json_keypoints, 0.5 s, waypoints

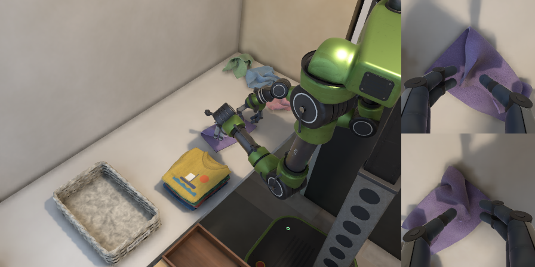R 479 -123 874, 26 1 -97, -76 -62 -21, 36, tips 0 -27 145, 12 26 147, -12 26 146. L 523 21 874, 23 -10 -97, 37 -91 18, 36, tips 0 27 146, 12 -26 147, -12 -26 147. Base. Camera -140 978 2050, 44 -54 -72, -77 -64 1
{"right": {"points": [448.1, -124.2, 990.2, 500.3, -105.1, 880.2, 457.9, -140.0, 868.4], "thumb": [0.0, -27.3, 145.4], "index": [11.5, 25.9, 146.7], "middle": [-11.5, 25.9, 146.5]}, "left": {"points": [494.9, 33.1, 990.0, 533.1, -4.7, 879.1, 512.5, 46.5, 868.7], "thumb": [0.0, 27.1, 145.8], "index": [11.5, -26.1, 147.0], "middle": [-11.5, -26.0, 146.6]}, "base": [0.0, 0.0, 0.000]}

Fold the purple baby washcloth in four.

{"right": {"points": [439.8, -136.4, 1048.2, 492.2, -117.2, 938.3, 449.2, -152.5, 926.3], "thumb": [0.0, -27.4, 145.3], "index": [11.5, 26.0, 146.6], "middle": [-11.5, 26.0, 146.4]}, "left": {"points": [488.4, 39.0, 1048.0, 526.9, 0.4, 937.2, 505.6, 53.4, 926.6], "thumb": [0.0, 28.1, 145.8], "index": [11.5, -26.3, 146.9], "middle": [-11.5, -26.3, 146.6]}, "base": [0.0, -0.1, 0.000]}
